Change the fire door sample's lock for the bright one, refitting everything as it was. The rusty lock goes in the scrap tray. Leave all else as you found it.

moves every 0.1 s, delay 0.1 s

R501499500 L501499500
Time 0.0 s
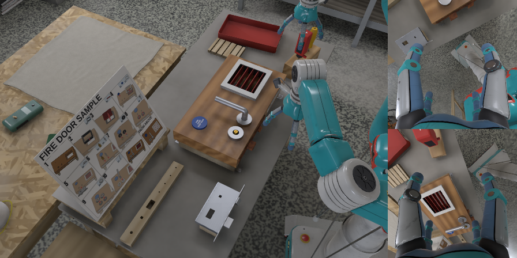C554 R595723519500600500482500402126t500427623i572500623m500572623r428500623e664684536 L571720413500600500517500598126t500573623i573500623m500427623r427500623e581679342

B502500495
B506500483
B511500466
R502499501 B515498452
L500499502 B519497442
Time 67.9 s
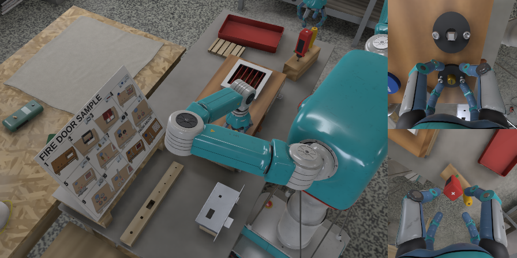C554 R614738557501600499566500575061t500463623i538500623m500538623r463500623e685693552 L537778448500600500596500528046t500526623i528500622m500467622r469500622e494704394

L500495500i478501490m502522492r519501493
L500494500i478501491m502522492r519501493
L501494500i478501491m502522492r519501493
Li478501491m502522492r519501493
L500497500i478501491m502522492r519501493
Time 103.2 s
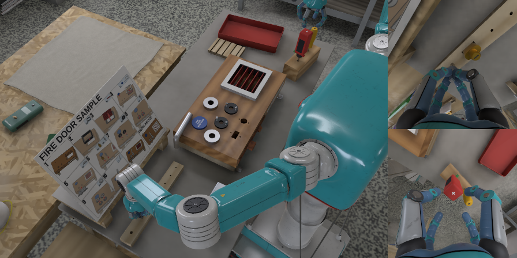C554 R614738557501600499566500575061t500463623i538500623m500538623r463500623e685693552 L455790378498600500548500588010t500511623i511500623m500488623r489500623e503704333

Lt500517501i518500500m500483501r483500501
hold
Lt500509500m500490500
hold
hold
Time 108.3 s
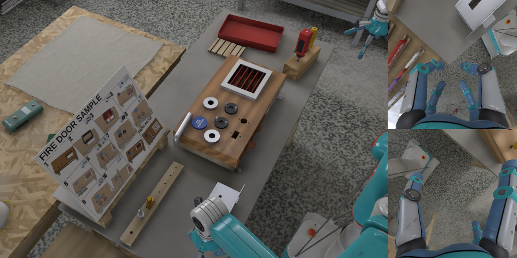C554 R662738519501600499566500575126t500427623i596500608m500573623r404500609e734693515 L509758338498600500548500588045t500529623i529500623m500471623r472500624e561695287

L506498506504504502500
L510497510507507504500
L512497516510509506500
L514497519511510507500
L516498521512511507500
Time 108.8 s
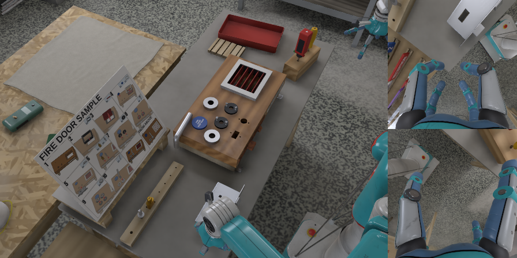C554 R662738519501600499566500575126t500427623i596500608m500573623r404500609e733693515 L515757346490598518562492578045t500529623i529500623m500471623r472500624e566693283

L517498522513512507500
L518498523514511507500
L518498524515510507500
L518499524515510507500
L518500525515510506500
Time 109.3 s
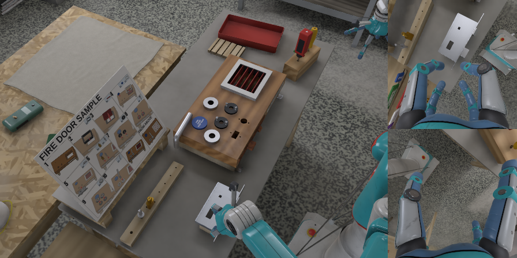C554 R662738519501600499566500575126t500427623i596500608m500573623r404500609e733693515 L524757360484588546578483561045t500529623i529500623m500471623r472500624e572692278

L519501527515509506500
L519502528516508506500
L519502528516508505500
L519503528517507504500
L519504530518506504500
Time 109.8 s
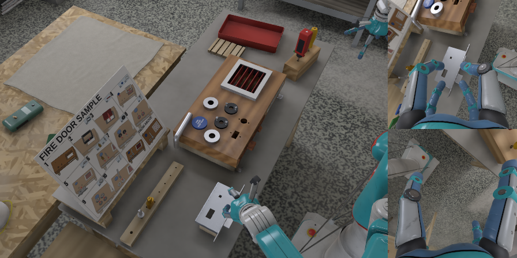C554 R662738519501600499566500575126t500427623i596500608m500573623r404500609e734693515 L535758376485568572587475542045t500529623i529500623m500471623r472500624e572693278

L519505530518504503500
L519506529518503502500
L515505523515501502500
Re500499500 L511504517511500501500e488514506
L509503515510500500500
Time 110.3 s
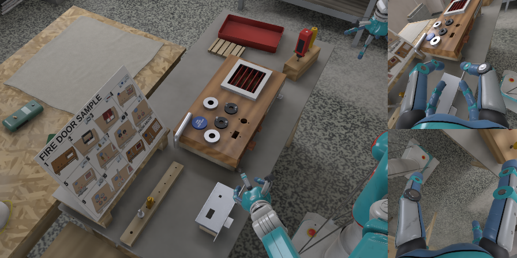C554 R662738519501600499566500575126t500427623i596500608m500573623r404500609e734693515 L543761389486546588589467531045t500529623i529500623m500471623r472500624e565698282

L510504516511499499500e488519505
L512505519514497498500
L514508522516496497500
L514509524517494497500
L513509522516492496500
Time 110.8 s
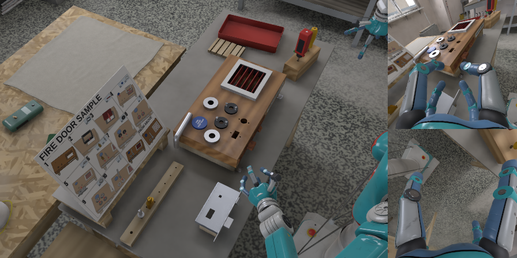C554 R662738519500600499566500575126t500427623i596500608m500573623r404500609e734692515 L549765401480521596585455527045t500529623i529500623m500471623r472500624e557713288

L513509521515491495500
L513509521515490494500
L512510521514489494500
L511510521513488494500
L512511521511487493500e498548531
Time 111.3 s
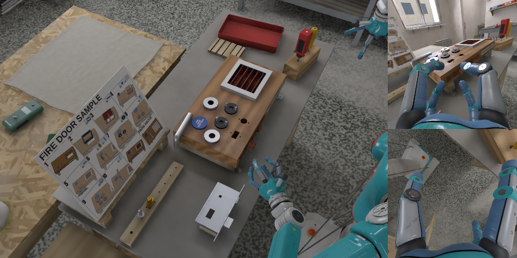C554 R662738519501600499566500575126t500427623i596500608m500573623r404500609e734692515 L555770412462499593573438529045t500529623i529500623m500471623r472500624e551738300

L512512521510486493500
L512512522508484494500
L512513522506483495500
L511514522504482496500
L510515522501482496500
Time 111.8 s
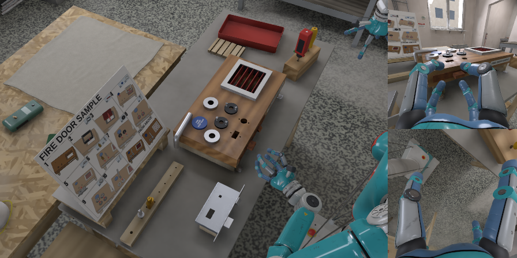C554 R662738519501600499566500575126t500427623i596500608m500573623r404500609e734692515 L561778424435494576555427541045t500529623i529500623m500471623r472500624e557765320

L510514521499482496500
L509513519498482497500
L508512516497483499500
L506511514496485500500
L504507510497489500500
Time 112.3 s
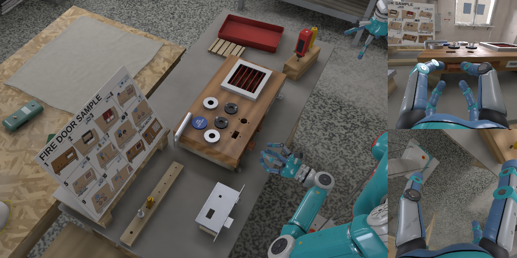C554 R662738519501600499566500575126t500427623i596500608m500573623r404500609e734692515 L564785432416499555538428558045t500529623i529500623m500471623r472500624e572781341

L503504506498493500500
hold
hold
L501498500500500500500
L501499500
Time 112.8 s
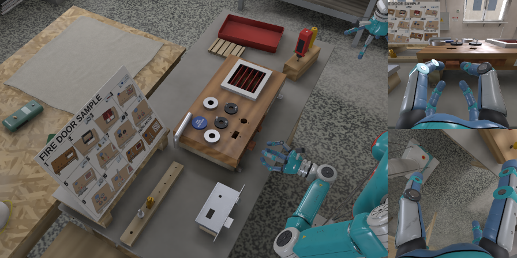C554 R662738519501600499566500575126t500427623i596500608m500573623r404500609e734692515 L565787434413500549535429562045t500529623i529500623m500471623r472500624e575783345

hold
hold
hold
L494499503
L486500508
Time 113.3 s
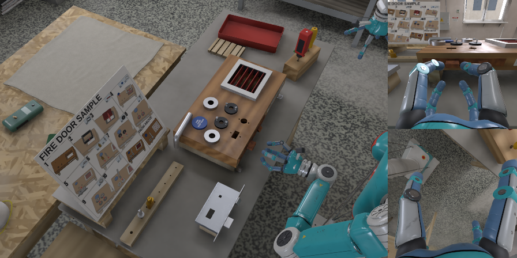C554 R662738519501600499566500575126t500427623i596500608m500573623r404500609e734692515 L564787434413500549535429562045t500529623i529500623m500471623r472500624e575782345

L480500512
L477501513
L479501512
L484500509
L492499504
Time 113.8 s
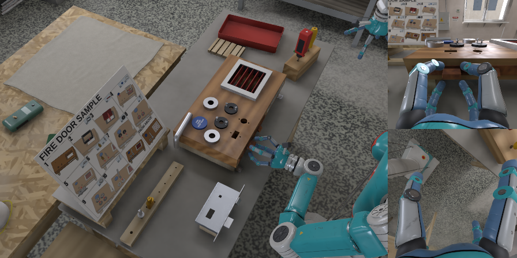C554 R662738519501600499566500575126t500427623i596500608m500573623r404500609e734692515 L553788441413500549535429562045t500529623i529500623m500471623r472500624e571779348

L498499501
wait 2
Lt500496500i495500500m500504500r505500500
Lt500495500m500505500r506500500
Li495500500m500505500r506500500
Lt500495500i495500500m500505500r506500499
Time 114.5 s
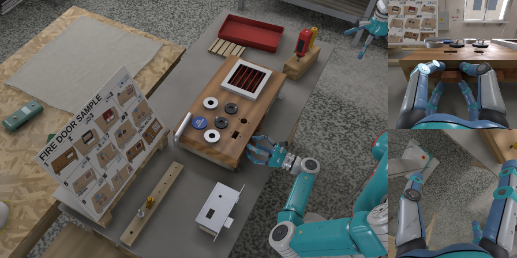C554 R662738519501600499566500575126t500427623i596500608m500573623r404500609e734692515 L552788441413500549535429562037t500525623i525500623m500475623r476500624e571779349

Lt500495500i495500500m500505500r506500499
Lt500495500i499500500m500505500r506500500
Lt500495500m500505500r505500500
Lt500500499m500505500r500500499
Lt500498499i496500499m500502499r504500498
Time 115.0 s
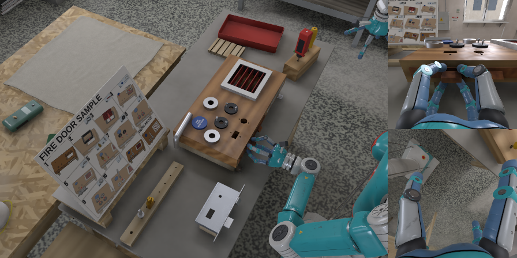C554 R662738519501600499566500575126t500427623i596500608m500573623r404500609e734692515 L552788441413500549535429562028t500521623i524500624m500480624r480500623e571779349

Lt500485492i478500489m500520489r522500488
Lt500473484i462500475m500535474r537500474
Lt500465475i454500461m500543461r544500460
hold
Lt500467478i456500465m500541465r542500464
Lt500472483i462500474m500535474r537500473
Lt500474485i463500476m500534476r536500475
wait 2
R493500496500502500500t500509500m500492500 L507499496e499500500
R484502492500505500500t500513500m500488500 L514499492
R472503486500509500500m500489500 L520498489t500471481i460500471m500537471r539500470
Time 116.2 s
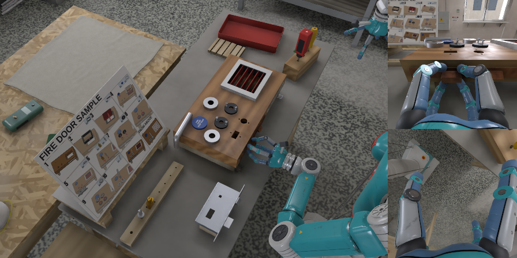C554 R660739518501600499567500574123t500431624i596500608m500568624r404500609e730693516 L554788440413500549535429562028t500521623i524500624m500480624r481500624e571779348

R462504480500513500500t500501501m500498501 L523498487t500471482i461500472m500536472r538500471
R455506477500515500500t500506501i497500503m500489502r502500502 L524498487t500472483i462500473m500536473r537500472
R452507476500516500500t500500499i500500501m500498500r499500500 L524498487t500473483i462500474m500535474r537500473
R452507476500516500500t500501499m500499499 L525498486t500471481i460500471m500537471r539500469
R452507475500516500500m500503499 L524497487t500471482i461500472m500536472r538500471
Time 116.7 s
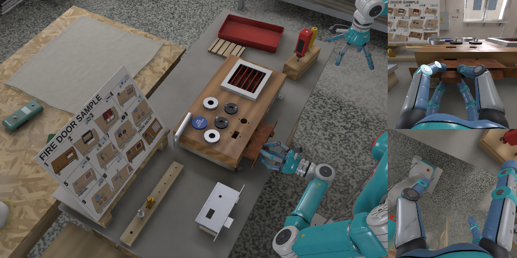C554 R637742507501600499584500554103t500441624i596500609m500557625r404500609e704697523 L566788433413500549534429562028t500521623i524500624m500480624r481500624e576783345

R452507475500516500500t500508501i499500500m500489500r502500501 L523492490t500471481i460500471m500537471r539500469
R452507475500515501500t500502500i501500499m500500499r499500499 L520484495t500472483i462500473m500536473r537500472
R452508476500515501500t500507500i501500499m500491500r499500499 L513475505t500477484i471500478m500531475r533500473
R452507476500515500500t500497499i503500497m500506499r497500497 L507471516t500475481i468500474m500534470r536500468
R452507476500514500500r497500497 L504477527t500474479i466500471m500536467r537500465
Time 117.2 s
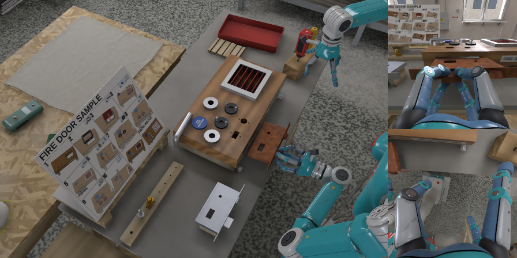C554 R607747494501600499597500525095t500445624i593500611m500553624r406500611e674700518 L576780433413501549534430562015t500514621i514500620m500486621r487500621e579785349

R452507475500514500500 L504487534
R454509473500514501500i502500498 L504493530
R457512470501515501500i502500498 L503495520t500474480
R462516465501515500500i502500498 L502497509
R467518462501515500500i502500498
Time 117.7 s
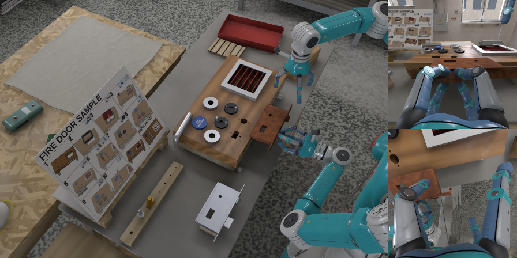C554 R582754478501600499600499497104t500441623i592500612m500559623r406500611e649704504 L577777446413501549534430562014t500514620i514500620m500486621r487500621e583783361

R472519462500514501500i504500496
R476519464500513501500 L501497500502500501500
R483515473501510500500
R490508482501507500500
R496503491
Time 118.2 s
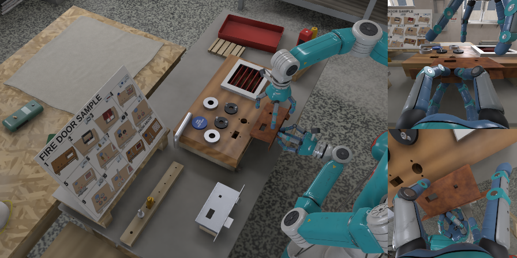C554 R570763463501600500597500477104t500441623i592500612m500559623r406500611e637708489 L577777446413500549534429562014t500514620i514500620m500486621r487500621e583783361

hold
L501498499i466500472m499536466
Li465500468
hold
hold
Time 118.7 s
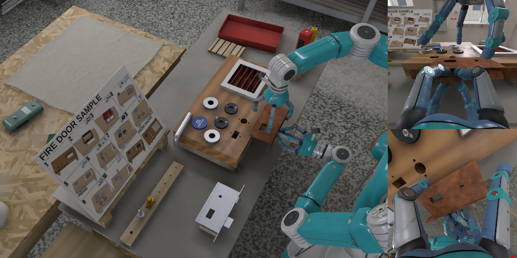C554 R569764462500600500597500475104t500441623i592500612m500559623r406500611e636709489 L577777446413500549534429562015t500514620i514500620m500486621r487500621e583783361

hold
R501505499
R501512499
R500519499
R500522499
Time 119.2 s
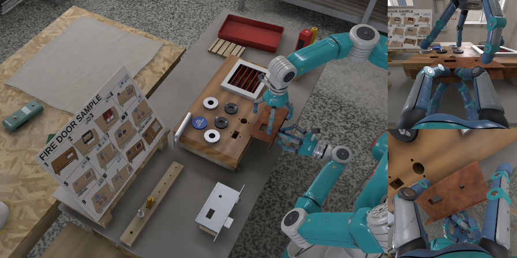C554 R569768462500600500597500476104t500441623i592500612m500559623r406500611e636712489 L577777446413500549534429562015t500514620i514500620m500486621r487500621e583783361

R501519499
R501514499500499500500
R501507499
hold
Rr498500498
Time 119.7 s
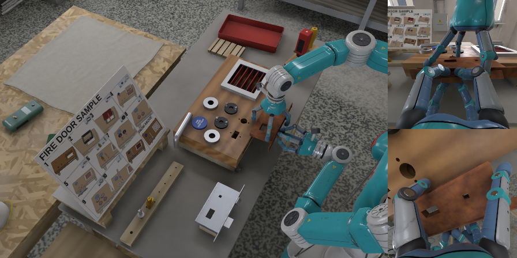C554 R569776462501600500597500477104t500441623i592500612m500559623r406500610e636715488 L577777446413500549534429562015t500514620i515500620m500486621r487500621e583783361

hold
Rt500504500m500496500
Rt500505500m500495500
hold
Rt500503500m500495500
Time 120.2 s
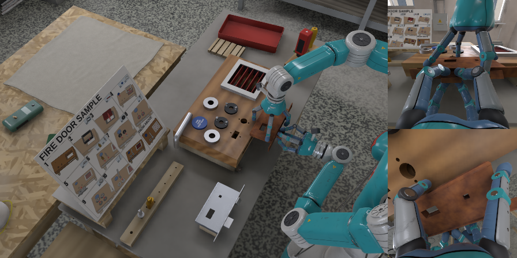C554 R569776462500600500597500476097t500445623i592500612m500556623r406500610e636715489 L577777446413500549534429562015t500514620i515500620m500486621r487500621e583783361

Rm500495500
Rt500502500m500495500
Rt500502500m500500501
Rt500503500m500501500
Rt500503500
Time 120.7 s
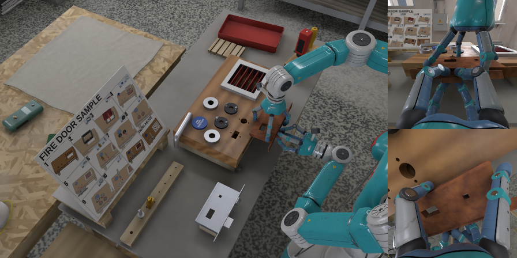C554 R569776462500600500597500476092t500448623i592500612m500553624r406500610e636715489 L577777446413500549534429562015t500514620i515500620m500486621r487500621e583783361

Rt500503500
Rt500503500
Rt500505500m500490500
Rt500520498i502500498m500467496r501500500
Rt500534492i499500501m500450485r503500502
